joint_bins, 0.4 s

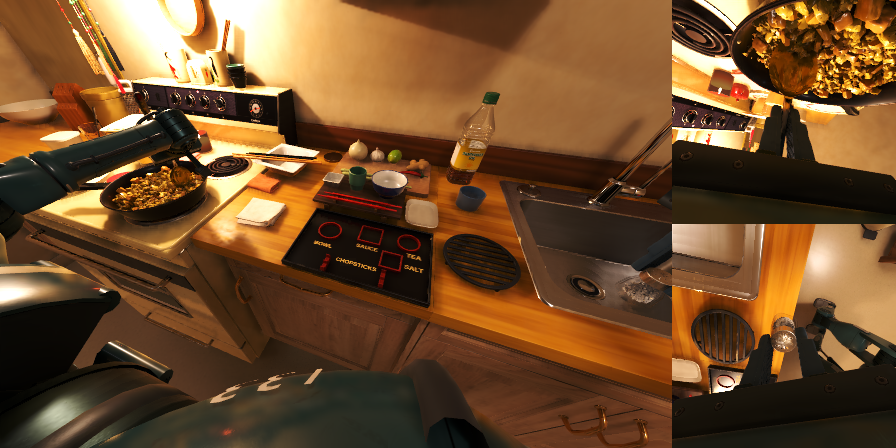R joints 139 60 -125 110 -66 90 108, 404 -299 187, 1 0 -100, -91 -42 -1, 28. L joints 80 76 -79 86 33 -81 -97, 502 658 137, 30 77 -57, -94 35 -1, 8. Torso joints 402. Base. Head 20 42. Camera 108 29 422, 70 25 -67, 34 -94 0

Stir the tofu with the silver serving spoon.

128 128 128 128 128 128 128 44 121 166 130 167 133 130 134 0 128 128 128 128 128 128
